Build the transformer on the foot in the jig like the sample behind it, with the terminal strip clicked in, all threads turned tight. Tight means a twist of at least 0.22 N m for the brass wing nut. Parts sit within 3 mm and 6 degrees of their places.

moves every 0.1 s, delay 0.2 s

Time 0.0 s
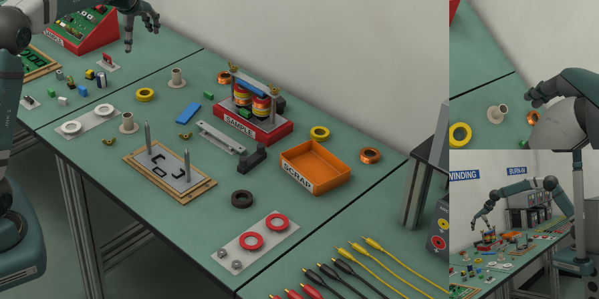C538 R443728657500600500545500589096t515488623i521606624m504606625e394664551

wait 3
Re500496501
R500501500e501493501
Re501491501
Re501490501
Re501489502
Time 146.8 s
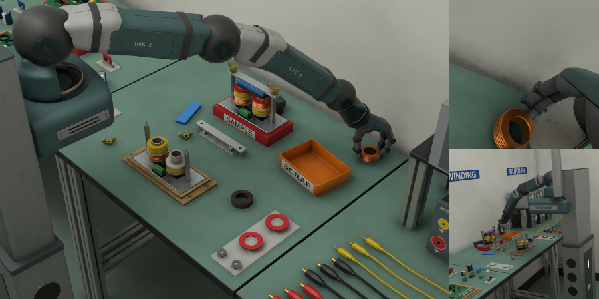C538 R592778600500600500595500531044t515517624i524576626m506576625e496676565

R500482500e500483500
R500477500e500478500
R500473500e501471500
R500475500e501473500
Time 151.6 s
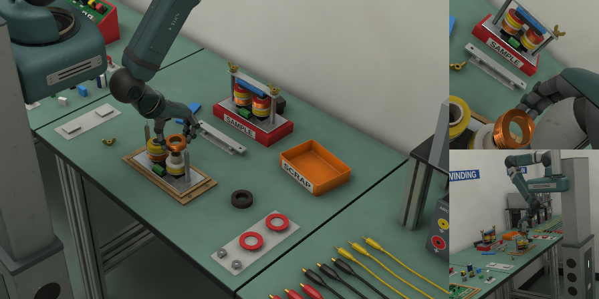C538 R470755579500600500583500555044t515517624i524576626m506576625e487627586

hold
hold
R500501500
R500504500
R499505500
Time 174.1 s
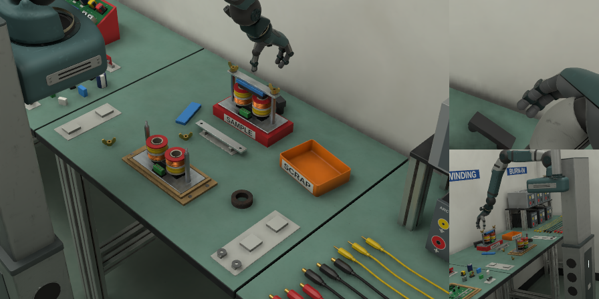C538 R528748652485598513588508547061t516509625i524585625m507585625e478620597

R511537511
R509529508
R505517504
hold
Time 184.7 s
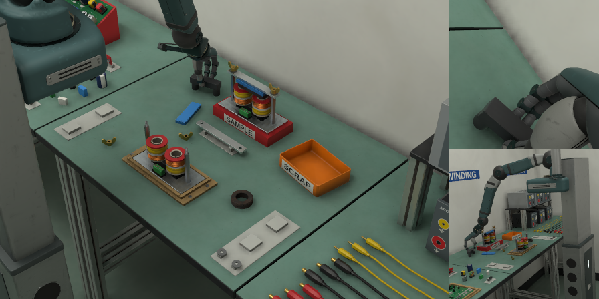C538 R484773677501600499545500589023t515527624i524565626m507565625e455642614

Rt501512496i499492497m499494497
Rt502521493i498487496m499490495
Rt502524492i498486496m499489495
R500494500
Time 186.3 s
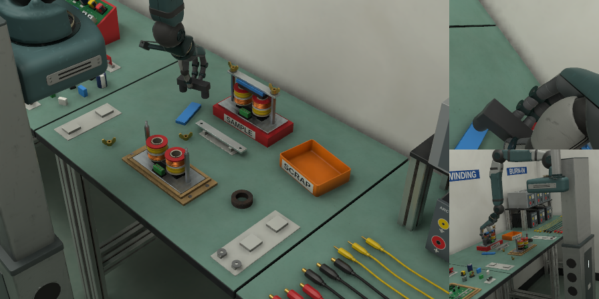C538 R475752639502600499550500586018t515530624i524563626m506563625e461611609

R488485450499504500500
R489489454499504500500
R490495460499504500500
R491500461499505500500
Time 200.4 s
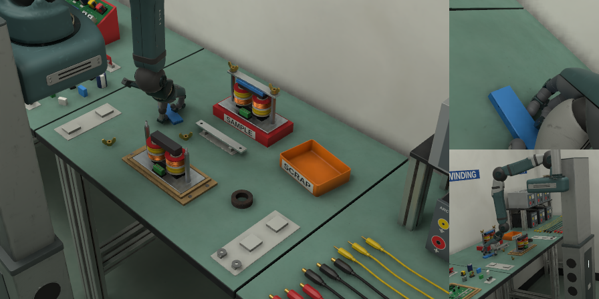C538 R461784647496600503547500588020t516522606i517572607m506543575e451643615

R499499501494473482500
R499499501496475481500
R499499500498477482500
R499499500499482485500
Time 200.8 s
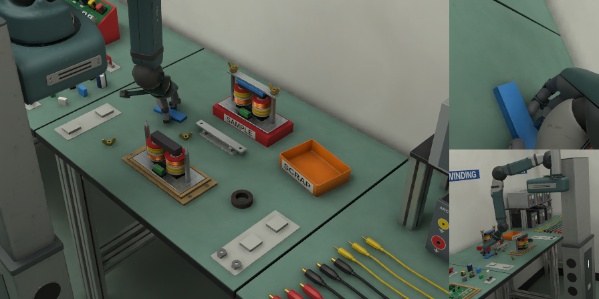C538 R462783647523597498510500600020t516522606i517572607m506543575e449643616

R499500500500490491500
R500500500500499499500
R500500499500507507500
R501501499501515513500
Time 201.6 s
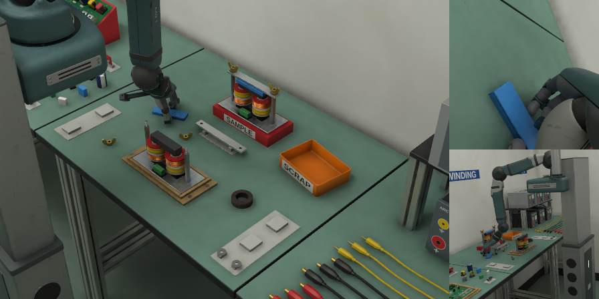C538 R461784647514599497522499598020t516522606i517572607m506543575e450643616

R500500500502507505500
R500500500
R500500500500500500500
hold
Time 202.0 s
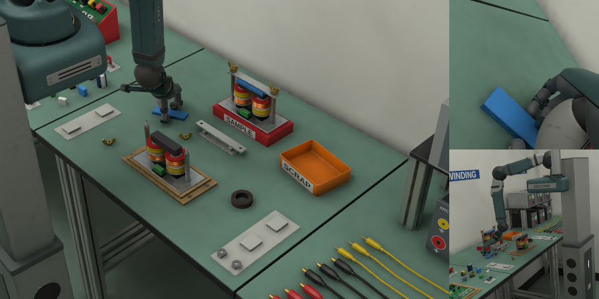C538 R461784647504600498535500594020t516522606i517572607m506543575e450643616

hold
Rt501505500i501495500
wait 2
Rt500499500i499500500
Rt500500499i500497499m500500499
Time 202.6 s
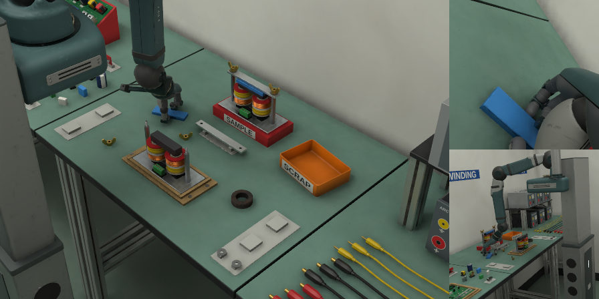C538 R461784647504600498535500594015t517525606i518568608m506543575e450643616

Rt500504498i501494497m500500497
Rt500507498i501492497
Rm500500497
R500495499t500508498i501492498m500500497
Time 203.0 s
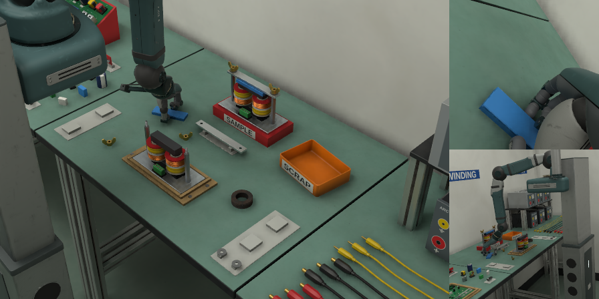C538 R461784647504600498535500594014t517525606i517567607m506543572e450643616

R500483499t501509497m500500497
R500472495i502491497m500500497
R501464487500501500500m500500497
R501460478500503500500
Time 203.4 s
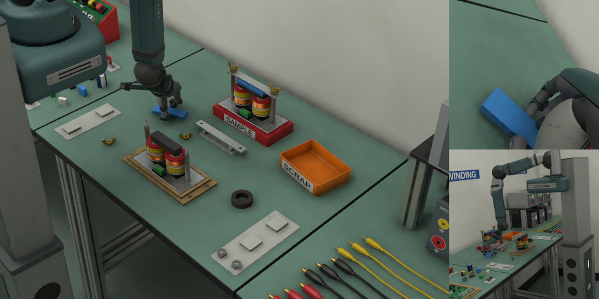C538 R461779647504600498535500594014t517526606i517567608m506543569e451636616

R501459469500504500500m500500497
R501461462500505500500
R502464459499506500500m500500497
R502467457499506500500
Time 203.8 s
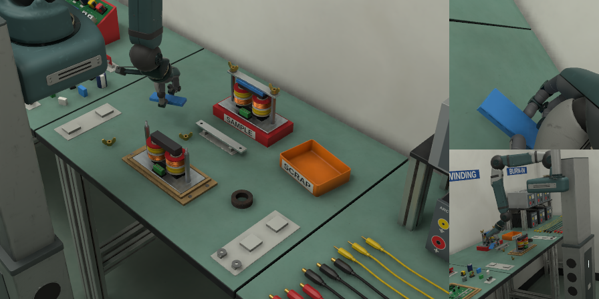C538 R461762636505600498539500592014t517526606i518567608m506543566e455620614

R502469455499507500500
R502473453500508500500t500508497m500501499
R503479451500509500500
R503488453499510500500
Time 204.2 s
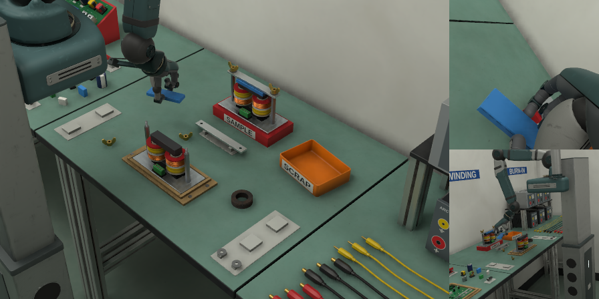C538 R462748618504600498548500588014t517526606i518567608m506543564e461608608

R502501458499509500500
R502513462500509500500
R502522462500510500500
R502525465500510500500
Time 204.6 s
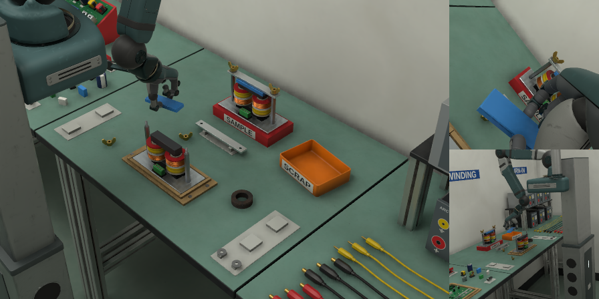C538 R463745599504600497559500581014t517526606i518567608m506544563e471613602

R502521471500509500500
R501514480499506500500
R501507490
hold
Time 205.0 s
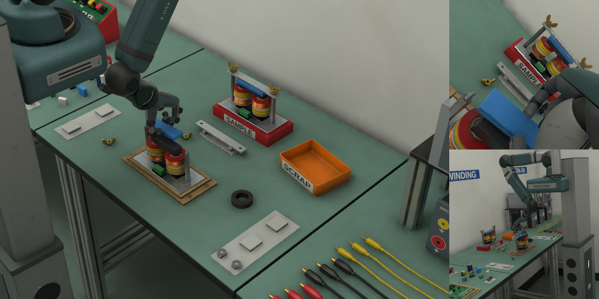C538 R464754586503600497570500571014t517526606i518567608m506544563e480627595

hold
hold
hold
R501501501500502501500
R501503501500503502500
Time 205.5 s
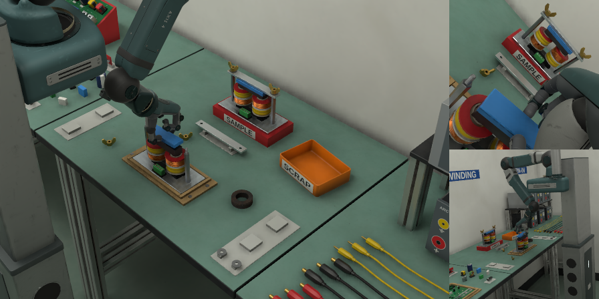C538 R464755584503600496571501571014t517526606i518567608m506544563e481628595

R501505501500502502500
R501506501500501501500
R500507501
R499507500
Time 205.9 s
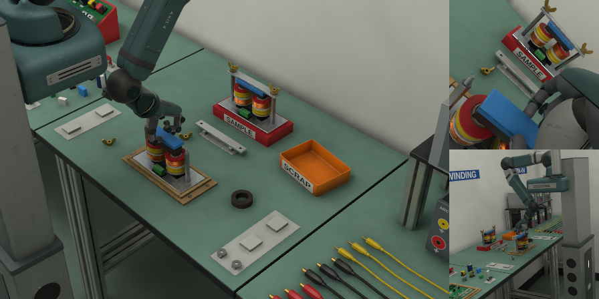C538 R464757585501600496573502569014t517526606i518567608m506544563e481628595

hold
R500501500
hold
hold
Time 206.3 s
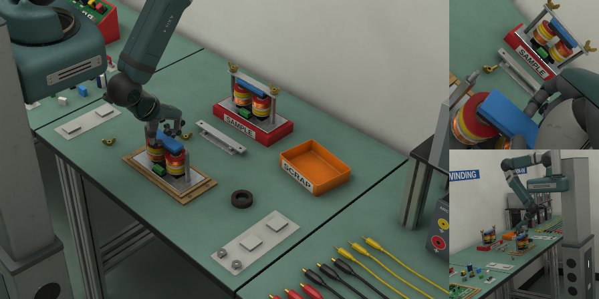C538 R464759585501600496572502569014t517526606i518567608m506544563e481630595

Rt500504499i500495498
Rt501500500i500499500
Rt500498500i500502500
Rt499495501i500504500
Rt499494500i500506500m500499503
Ri499505499m500500506
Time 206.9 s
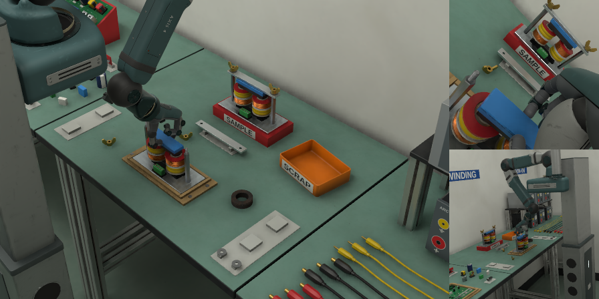C538 R464759585501600496572502569016t517525607i518568608m506544563e481630595

Rt500498499m500500506
Ri499501499m500500506
R500495500t500501500m500500505
R500487500m500500504
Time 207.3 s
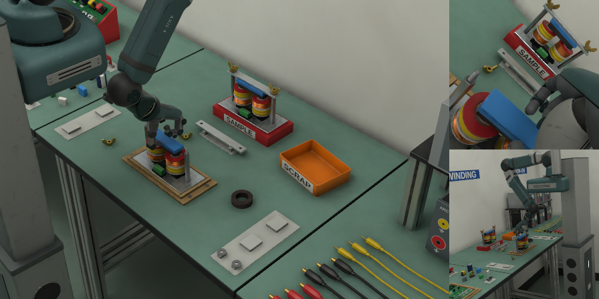C538 R464759585501600496572502569024t517520607i517573607m506544569e481630595

R503484502m500500503
R507486506
R514491513
R524497523501500500500
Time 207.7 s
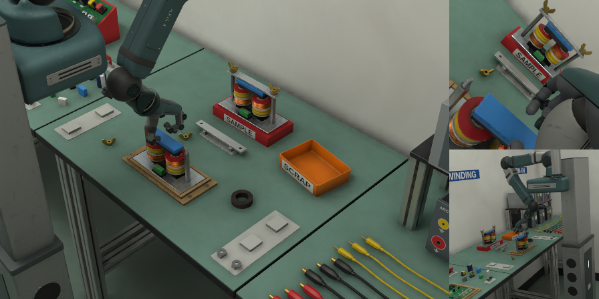C538 R465754586501600496573502569023t517521607i517573607m506544574e481623595

R531501530
R535505533
R533508532501499500500
R529510528
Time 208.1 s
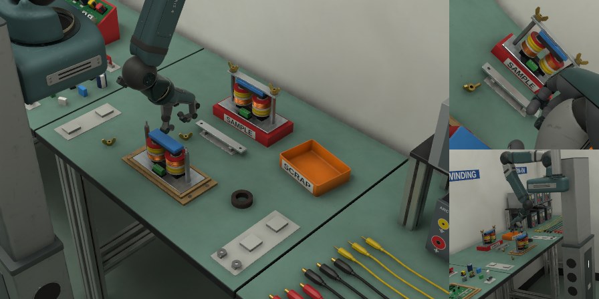C538 R475753596500600497572502569023t517521607i517573607m506544574e479616595

R523515522
R519522517
R517527516501500499500
R517531516
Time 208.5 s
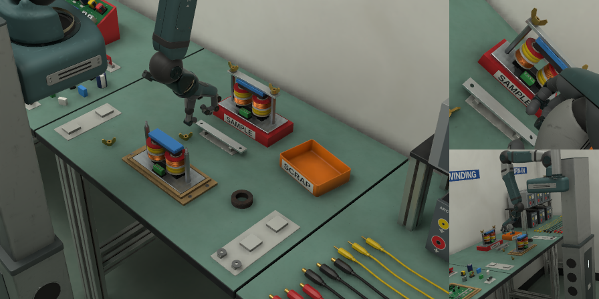C538 R487759608501600497572501569023t517521607i517573607m506544574e479620596

R517530516
R514526514
R509517509
R504508503
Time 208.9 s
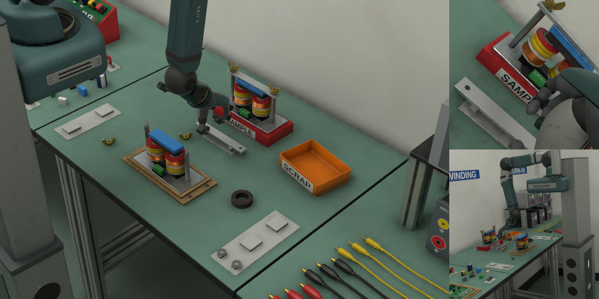C538 R494772615501600498572501569023t517521607i517573607m506544574e479632596

hold
R500500500
hold
R501503500t500501499i500499500
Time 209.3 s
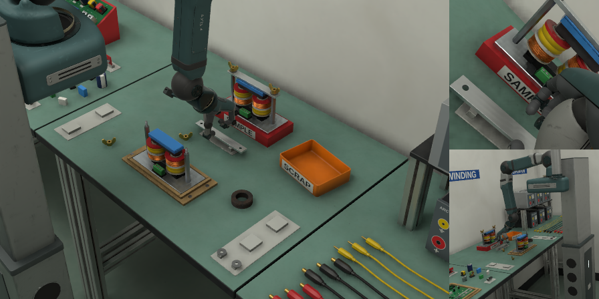C538 R496775616501600498572500570023t517521607i517573607m506544574e479634596

R502509501t500503499i500497499m500500499
R502513501t500501500i500499500m499500500
R501513500t500503500i500497500m500500499
R500510499t500499500i500500501m500500501
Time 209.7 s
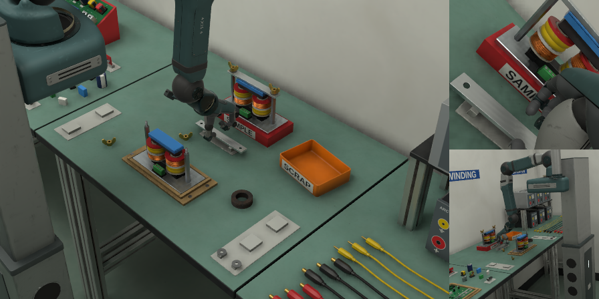C538 R496779617501600498572500569020t517522606i517572607m506544574e479637596

R500505500t500503499i500497499m500500499
Rt501500500i500499500m500500501
Rt500503499i500497499m500500498
Rt500500501i500499500m500500501
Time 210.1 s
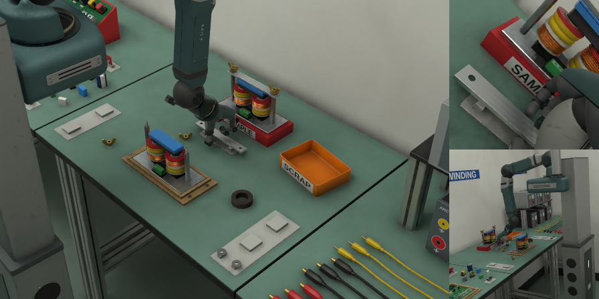C538 R496781617501600498572500569017t517524606i517570607m506544574e479640596

Rt500503501i500496501
Rt500503501i500496501
Rt501504500
Rt501503500i501495500
Rt501503500i501495500
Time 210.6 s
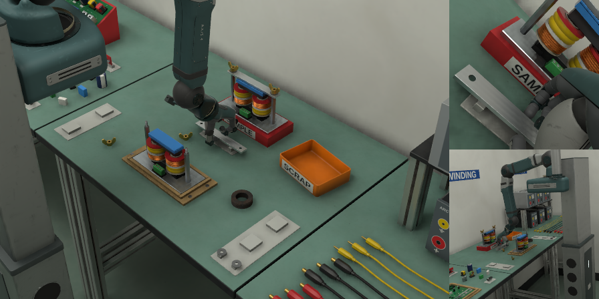C538 R496781617501600498572500569012t517527607i517566608m506543574e479640596

Ri501495500
Rt500499499i500499499
Rt499502498i500497498m500500498
Rt500505497i501495497m500500497
Rt500506497
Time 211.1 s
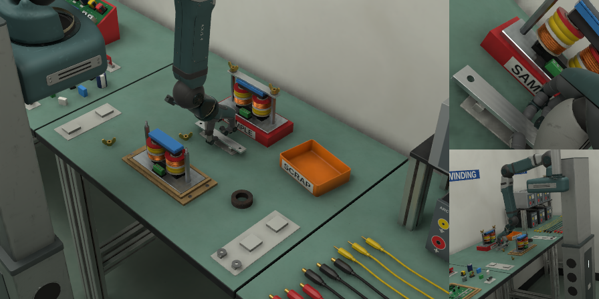C538 R496781617501600498572500569010t518528607i518563608m506543574e479640596

R500494500t501507498i501493497m500500497
R500484500i501492497m500500497
R499477499m500500497
R499476499m500500497
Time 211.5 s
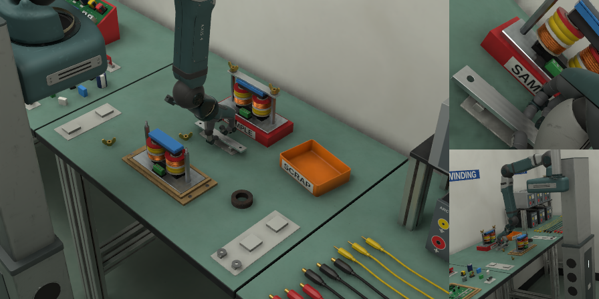C538 R496779616501600498572500569008t518530606i518562607m506544571e479637596

R494476494m500500497
R486474487
R478474479m500500497
R473473474
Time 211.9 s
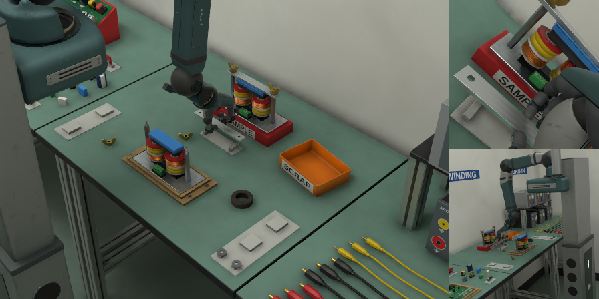C538 R494769615502600498572500569007t518530606i518562608m506544567e479627596

R470474471499500500500
R469475471t500506497m500501498
R469479472
R473484474
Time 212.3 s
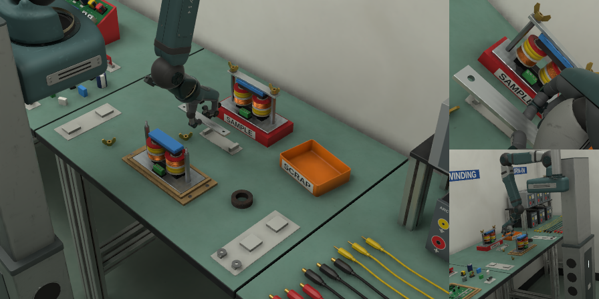C538 R483757603502600498572500569007t518530606i518562608m506544565e479618595

R475490476499500500500
R475496477
R477499478
R480500481
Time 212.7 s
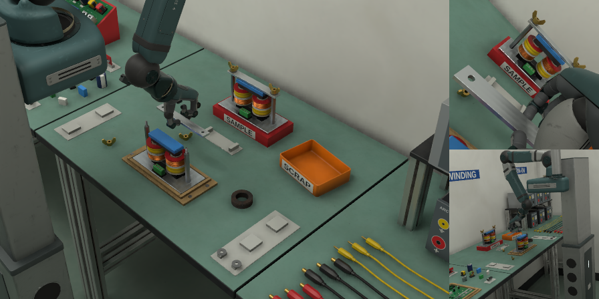C538 R471751592502600497572501569008t518531606i518562608m506545563e480618595

R486500487
R494501494500500500500
hold
R500500500
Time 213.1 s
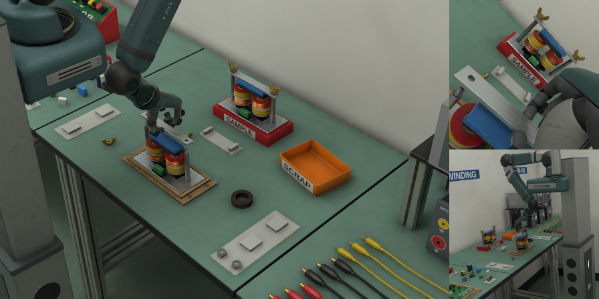C538 R464751585502600497572501569008t518531606i518562608m506545563e481623595

hold
R500501500
R501503500500499499500
R501504500501499498500
R500504500
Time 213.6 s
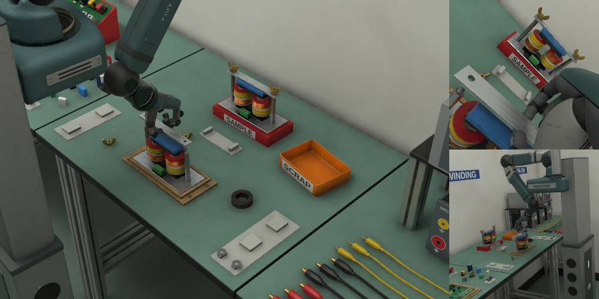C538 R464752585503600497572500569008t518531606i518562608m506545563e481624595

R500505500
R500506500
R500508500
R500510500
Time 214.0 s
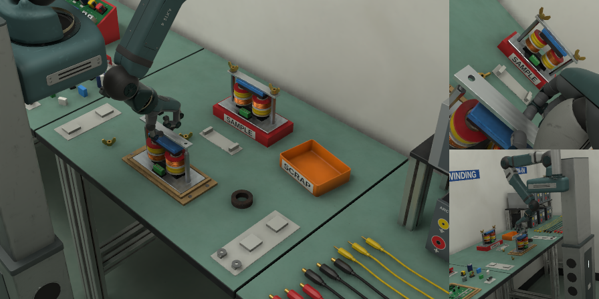C538 R464754585504600498572499570008t518531606i518562608m506545563e481627595

R500509500
R500505500
hold
hold
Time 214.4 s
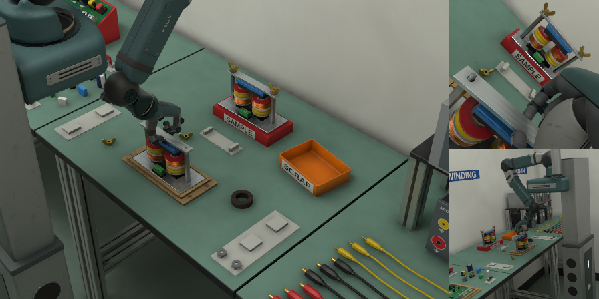C538 R464757585504600498572499570008t518531606i518562608m506545563e481631595

Rt500503499i501496498
Rt500499500i500499500
Rt500498500i500502500
Rt500496500i500504500
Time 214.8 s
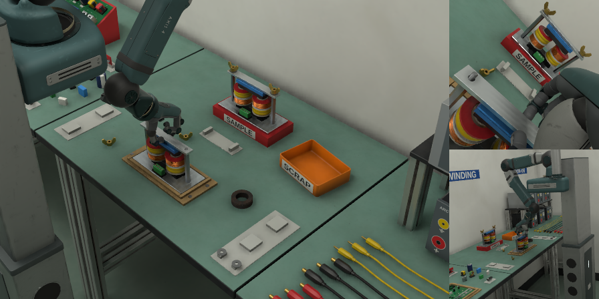C538 R464757585504600498572499570008t518530607i518562608m506545563e481631595

Rt499493501i499508500m500499503
Rt499493501i499508500m500500506
Rt499497500i499507500m500500506
Ri500501500m500500506
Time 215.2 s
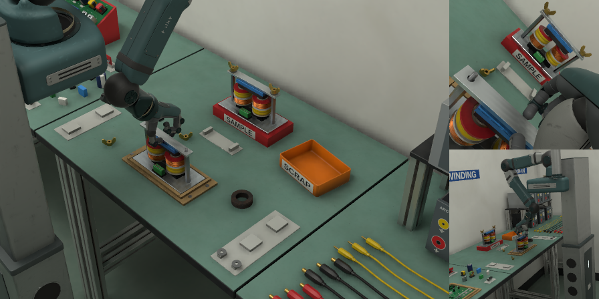C538 R464757585504600498572499570016t518525607i517568608m506544564e481631595

R500494500m500500505
R500483500t500501499i500498500m500499504
R501477499500500499500m500500503
R501479497500501499500
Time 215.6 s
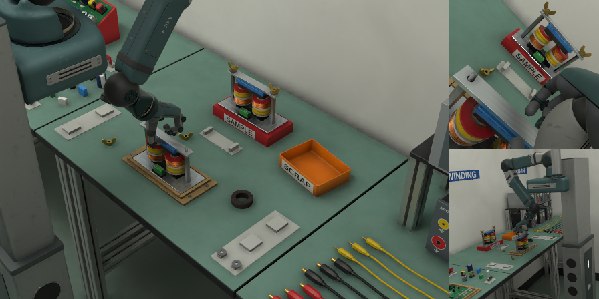C538 R464756585504600498572499570019t517523607i517571608m506544572e481628595

R504486491500504500500m500500501
R509493482500509500500
R513499473500513500500
R515503467500516501500
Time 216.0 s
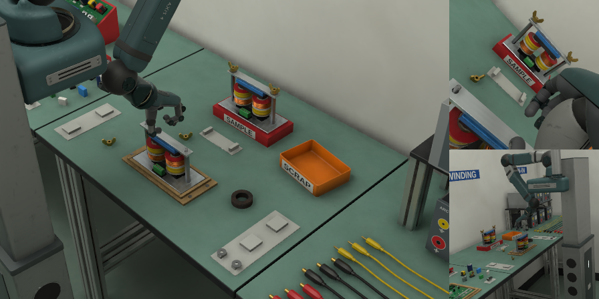C538 R466748582505600497574498567018t517524606i517570608m506544574e484622590

R516505464500518501500
R516506464500519500500
R516507464501519500500
R517507463500519500500
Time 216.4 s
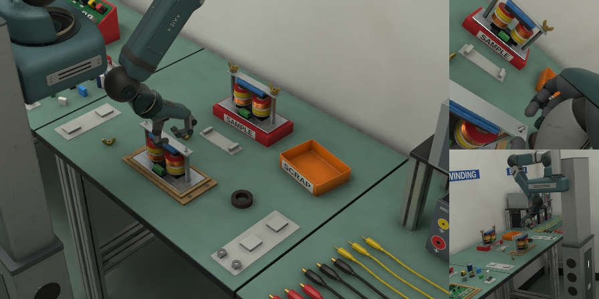C538 R472749569503600497588499547018t517524606i517570608m506544574e494625572

R517508462500518501500
R517508462500518501500
R517509461501519500500
R517510460501519500500
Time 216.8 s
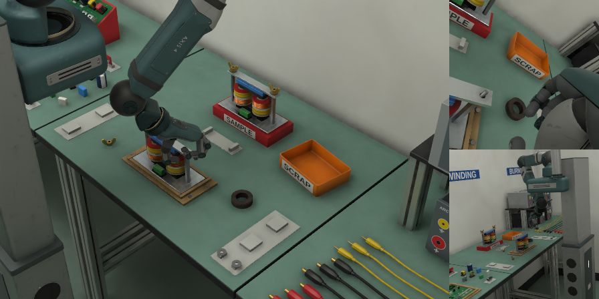C538 R480753554501600498598499521018t517524606i517570608m506544574e501626551

R517513461500517500500
R515516464500514500500
R514520466500513500500
R515525465500513500500
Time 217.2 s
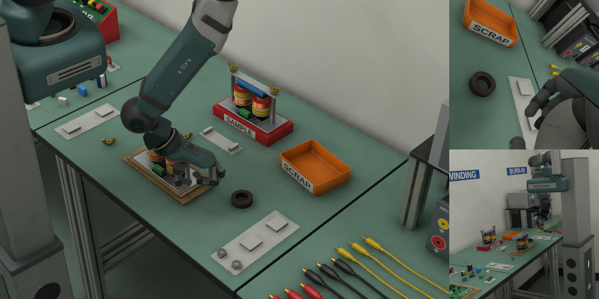C538 R487758538500600499600500495018t517524606i517570608m506544574e501629531

R515527464500513500500
R514526465500511500500
R513523469500509500500
R511521473500508500500
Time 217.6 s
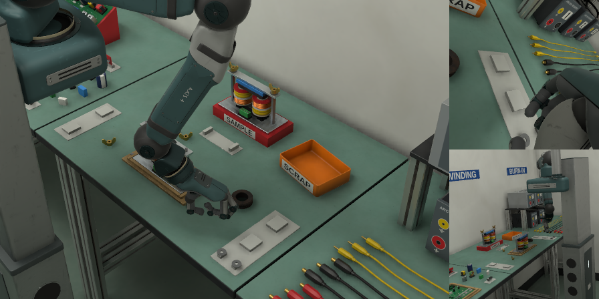C538 R494768524500600500597500476018t517524606i517570608m506544574e498635517

R507514481500506500500
R503506490
hold
hold
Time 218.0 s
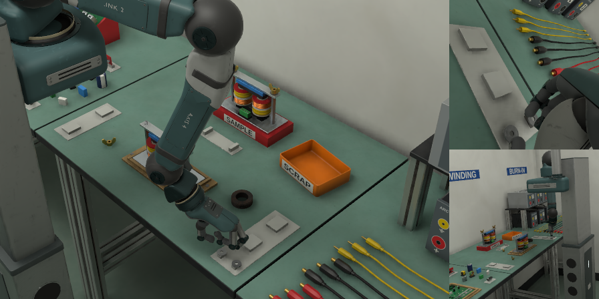C538 R498776514500600501594500466018t517524606i517570608m506544574e496640511

hold
R499505501
R498511502
R498513501
